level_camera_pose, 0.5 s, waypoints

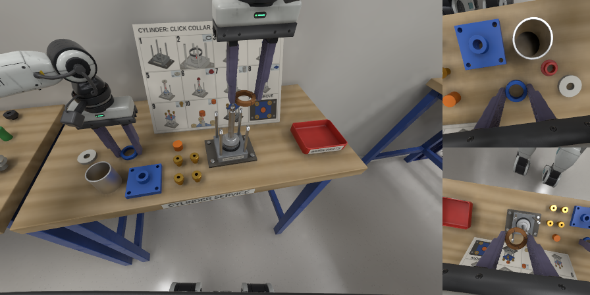R 53 231 343, 0 100 0, -98 0 -18, 49. L -270 411 329, 0 100 0, -98 0 -18, 48. Base. Head 0 50. Camera 424, 0 77 64, 100 0 0
R513558336500600500402500482049 L432603332500600500402500482048 B500500500 E500500

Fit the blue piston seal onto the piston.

R556574343500600500402500482048 L433603332500600500402500482048
